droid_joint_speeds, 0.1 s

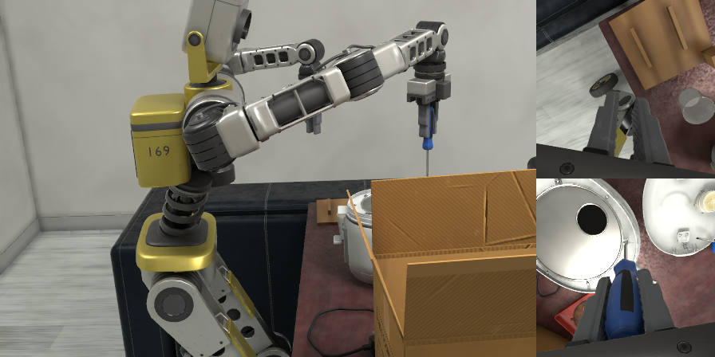R joints 110 -2 -101 52 -66 94 95, 515 24 325, -2 1 -100, 67 74 -1, 24. L joints 96 96 -87 127 96 -98 74, 291 390 243, -1 0 -100, 69 -73 0, 15. Torso joints 396. Base. Camera 128 -1618 817, 1 94 -33, 100 -4 -7

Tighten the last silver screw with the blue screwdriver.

[-0.08, 0.05, 0.19, 0.04, -0.18, 0.08, -2.08, 1.00, 0.00, 0.00, 0.00, 0.01, 0.00, 0.00, 0.01, 0.87, 0.000, 0.000, 0.000, 0.00]
